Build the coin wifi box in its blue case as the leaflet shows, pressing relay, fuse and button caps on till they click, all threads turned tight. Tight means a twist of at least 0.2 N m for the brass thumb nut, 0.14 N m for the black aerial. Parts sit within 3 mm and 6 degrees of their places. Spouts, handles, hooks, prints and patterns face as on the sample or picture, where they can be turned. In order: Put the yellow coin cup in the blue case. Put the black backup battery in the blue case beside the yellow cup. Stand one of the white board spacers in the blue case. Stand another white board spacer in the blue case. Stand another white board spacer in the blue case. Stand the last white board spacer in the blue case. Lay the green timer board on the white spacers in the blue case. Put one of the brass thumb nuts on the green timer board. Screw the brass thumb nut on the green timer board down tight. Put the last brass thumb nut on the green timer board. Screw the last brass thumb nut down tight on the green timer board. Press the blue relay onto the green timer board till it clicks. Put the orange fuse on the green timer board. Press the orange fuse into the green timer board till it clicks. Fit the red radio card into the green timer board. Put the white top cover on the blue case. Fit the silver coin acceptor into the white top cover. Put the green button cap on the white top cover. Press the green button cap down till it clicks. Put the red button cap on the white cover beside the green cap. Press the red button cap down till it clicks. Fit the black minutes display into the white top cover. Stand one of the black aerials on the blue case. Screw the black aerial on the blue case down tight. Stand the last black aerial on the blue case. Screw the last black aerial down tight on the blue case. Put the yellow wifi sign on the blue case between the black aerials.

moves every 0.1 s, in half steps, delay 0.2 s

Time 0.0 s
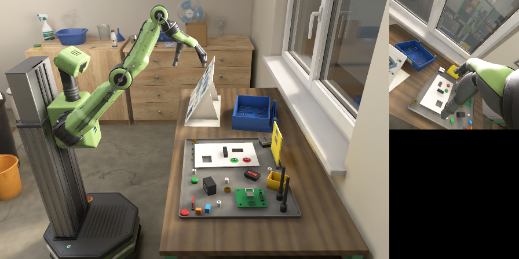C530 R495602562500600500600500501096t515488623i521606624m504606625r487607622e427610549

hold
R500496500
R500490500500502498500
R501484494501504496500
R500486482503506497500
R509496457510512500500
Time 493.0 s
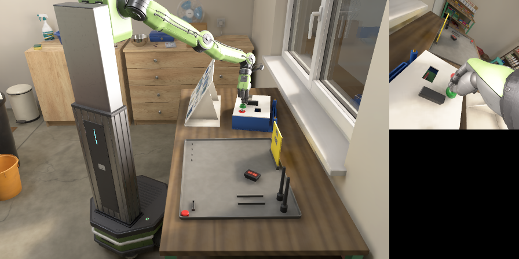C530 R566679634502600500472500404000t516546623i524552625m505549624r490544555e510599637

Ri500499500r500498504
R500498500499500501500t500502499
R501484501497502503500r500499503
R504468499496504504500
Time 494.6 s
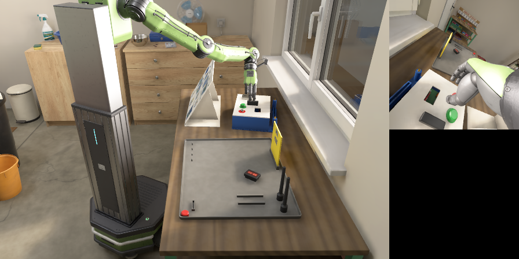C530 R574668623504600492481493402041t515519624i524574625m506575626r490541566e510602625

hold
R500492500e500488503
R500478500e499474501
R500470500e500468500
R497478500e499476501
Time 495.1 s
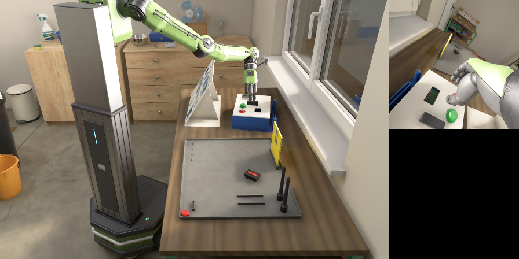C530 R574667623504600492481493402041t515519624i524574625m506575625r490541566e510602625

hold
hold
R501500501
hold
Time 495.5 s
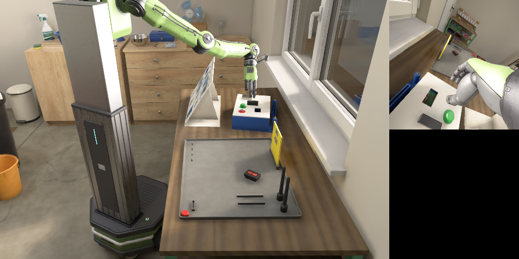C530 R573663623504600492481493402041t515519624i524574625m506575625r490541566e510597625

hold
B500500502
B500500511
B500500526
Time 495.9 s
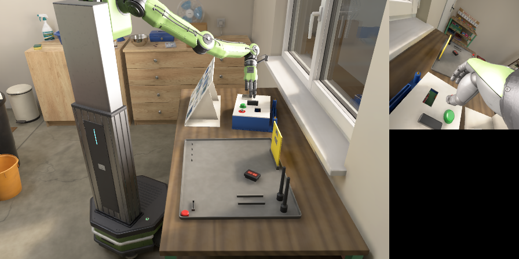C530 R574663623504600492481493402041t515519624i524574625m506575625r490541566e510597625

R498500504 B500500542
B500500555
B500500565
R500500503 B500500572
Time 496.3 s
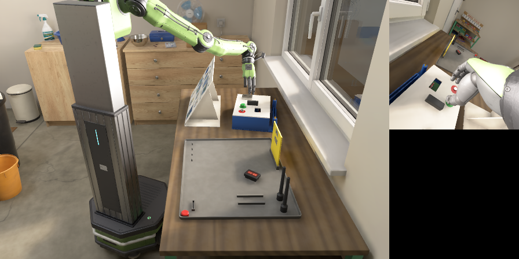C530 R573663638504600493490493401041t515519624i524574625m506575625r490541566e510597633

R498500501 B500500575
R498500501500500500500 B500500575
B500500571
B500500563
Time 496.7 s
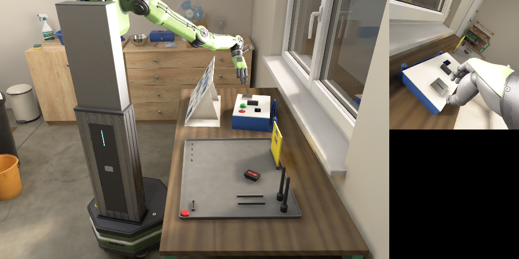C530 R565663675506600494511493401041t515519624i524574625m506575625r490541566e505597656

B500500553
R501498497 B500500540
B500500525
R503500497 B499500510
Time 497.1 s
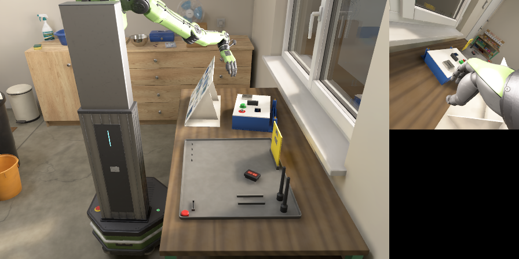C530 R553663704507600495528493404041t515519624i524574625m506575625r490541566e497597676

R503500497 B493500501
R503500497 B482500498
B468500499
B456500499
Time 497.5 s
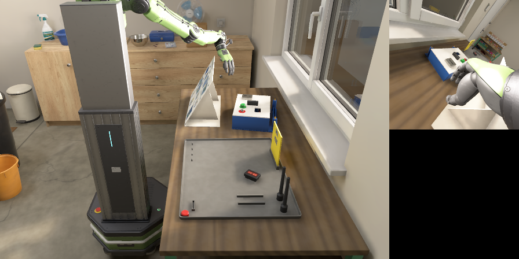C530 R551664707507600494531493405041t515519624i524574625m506575625r490541566e494597679

B447500500
B440500500
B435500501
B433500500
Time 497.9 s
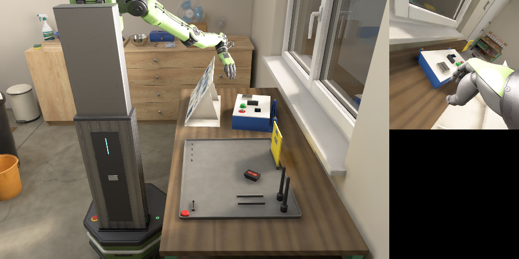C530 R551663687507600495531493405041t515519624i524574625m506575625r490541566e494597662

B434500500
B437500500
B442500501
B450500501
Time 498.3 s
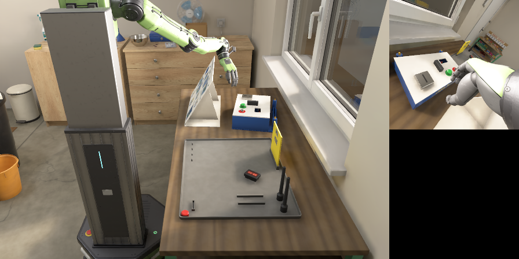C530 R551663660507600495531493405041t515519624i524574625m506575625r490541566e494597635

B460500500
B473500500
B485500500
B495500498
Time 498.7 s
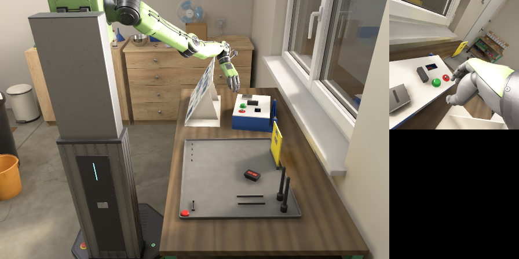C530 R550663640507600495531493405041t515519624i524574625m506575625r490541566e494597614

B500500492
B501500483
B501500474
B500500465
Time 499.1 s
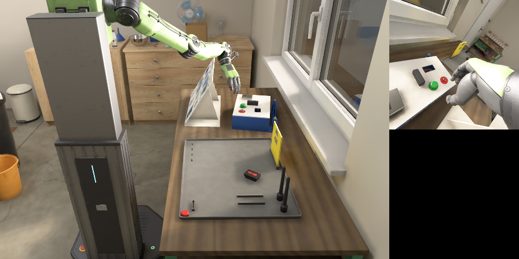C530 R551663637507600495530493405041t515519624i524574625m506575625r490541566e494597609

R501498496 B500500457
R501500497 B500500449
B500500443
B500500436
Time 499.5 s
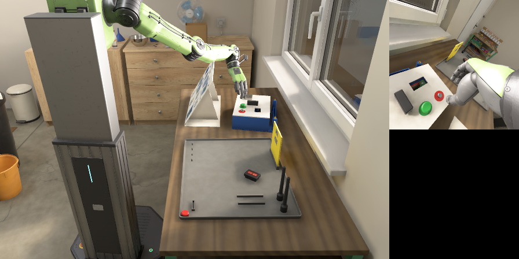C530 R560663619506600494519493402041t515519624i524574625m506575625r490541566e499597599

B500500430
R501498497 B500500425
B500500421
R499500498 B500500418
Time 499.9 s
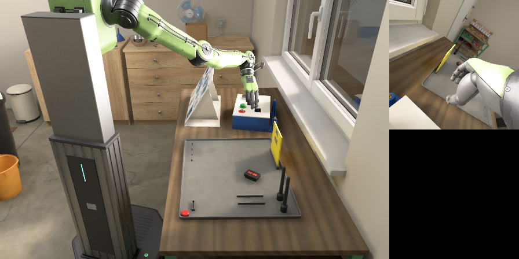C530 R570663586505600493500493400041t515519624i524574625m506575625r490541566e506597580

B500500416
B500500415
B500500414
B500500414
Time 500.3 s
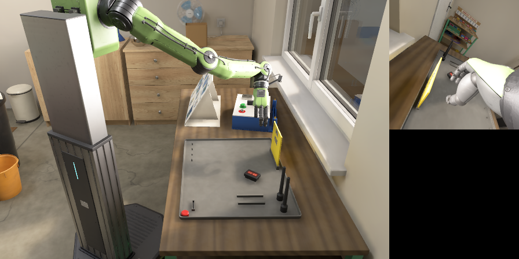C530 R573663543503600492477493403041t515519624i524574625m506575625r490541566e510597553

B500500416
B500500419
B500500423
B500500426
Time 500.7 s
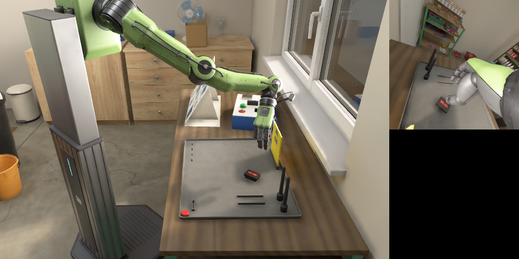C530 R566664500501600492453493412041t515519624i524574625m506575625r490541566e507597524

B500500432
B500500438
R499498502 B500500445
B500500452
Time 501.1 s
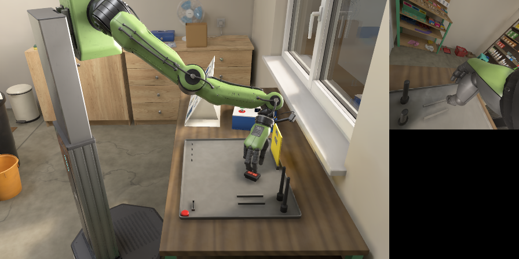C530 R551663465499600492436493423041t515519624i524574625m506575625r490541566e498597501

B500500460
B500500469
R499500504 B500500478
B500500486
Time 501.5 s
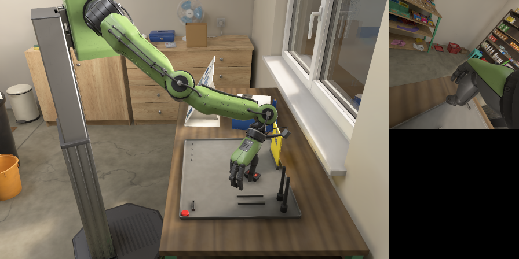C530 R538663445498600492426493433041t515519624i524574625m506575625r490541566e490597486

R501500504
hold
hold
hold
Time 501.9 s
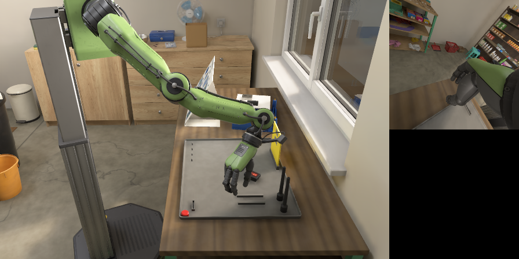C530 R535663440498600492424493435041t515519624i524574625m506575625r490541566e487597482

hold
hold
R495508495496494499500
R489516490494486499500
R483526489492480501500
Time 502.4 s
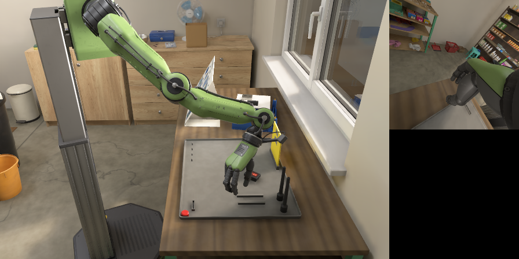C530 R535663441498600492424493435041t515519624i524574625m506575625r490541566e487597482

R480530489492476501500
R473538494492470501500
R466542499492466501500
R456548507494464501500
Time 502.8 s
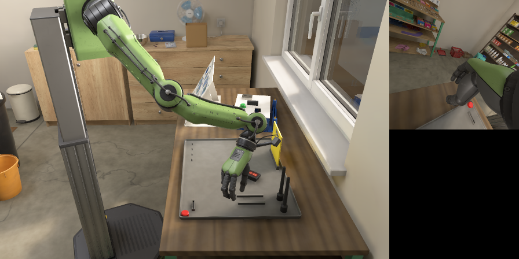C530 R532668438499599486433490426041t515519624i524574625m506575625r490541566e479603479

R451548513496464501500
R444548520500464502500
R439548525501464504500
R432548532505466505500
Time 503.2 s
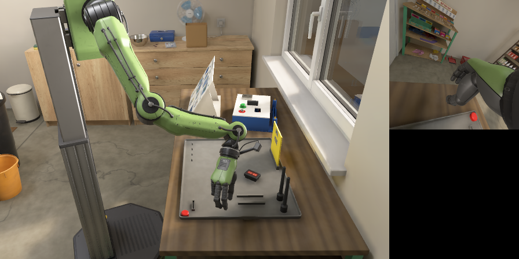C530 R523678439503598482454485412041t515519624i524574625m506575625r490541566e463611474

R425546537507466505500
R419544538509468506500
R419540538511472506500
R428536535511478506500
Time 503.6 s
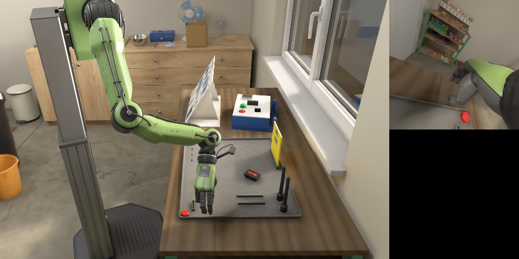C530 R509687445504599486479487403041t515519624i524574625m506575625r490541566e445615468

R440532531511482506500
R458528524510488504500
R471524516508492503500
R487516508
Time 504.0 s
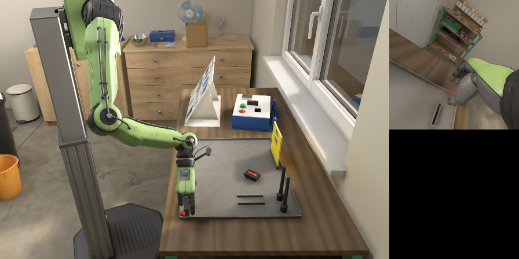C530 R494695452502600494496494400041t515519624i524574625m506575625r490541566e430614464

R495508503
hold
hold
hold
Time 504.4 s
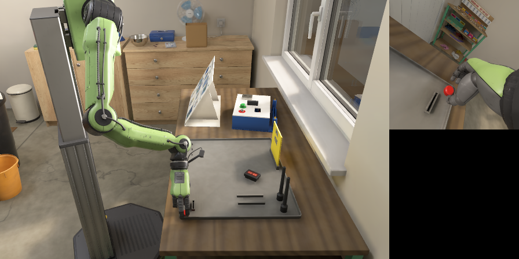C530 R490698455501600497500497400041t515519624i524574625m506575625r490541566e427615465

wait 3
R500510498502498498500
R501522496504498499500
R501524496
R502520498502502500500t500504500i500495500m500497500
Rt500505500m500496500
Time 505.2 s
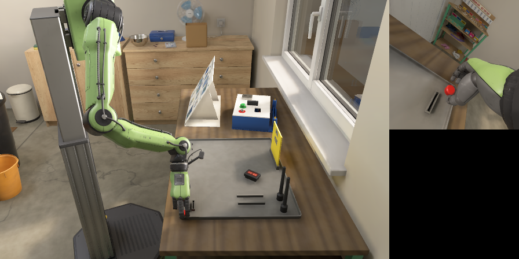C530 R490701454501600498501498400041t515519624i524574625m506575625r490541566e427615465

Rt500505500i500494500m500496501
R500500502t500504500i499500500m500501500
Rt500504500
Rt500504500
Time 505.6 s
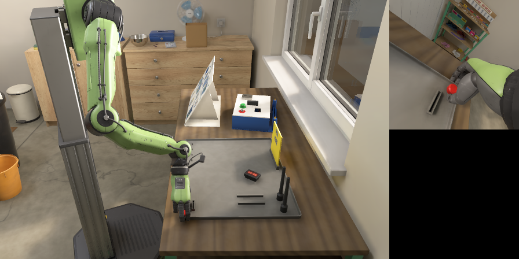C530 R490703454501600499500499400033t515523624i524571626m506572625r490541566e428616467

Rt500504500
R500500500t500504500
Rt500503499i500497499m500499500
Rt501508497i500493498m500496499r500500498
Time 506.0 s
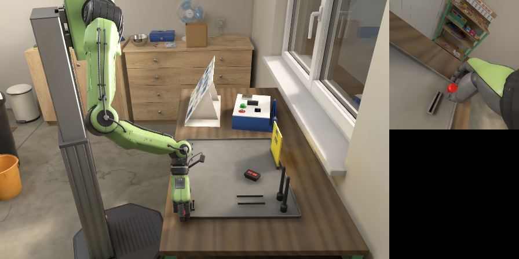C530 R490703454501600500500500400031t515527625i523572626m507574625r490541566e428616467

Rt501515495i499490498m500492498r500500497
Rt501518494i499489498m499492498
Rt501518495r500500497
Rr500500497
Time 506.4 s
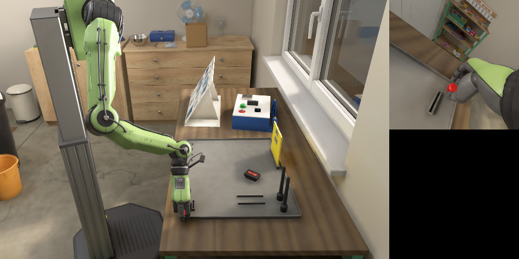C530 R490703454501600500500500400027t516529624i524571625m507571624r490541563e428616467

Rm500493498
Rr500501497
hold
Rr500501497
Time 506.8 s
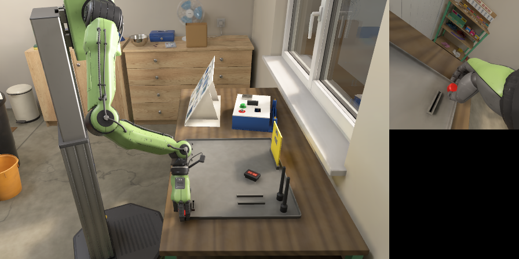C530 R490703454501600500500500400026t516529624i524571625m506571625r490541560e428616467

hold
Rr500501498
hold
Rr500501499
R502490498498500500500
R509474497496500499500
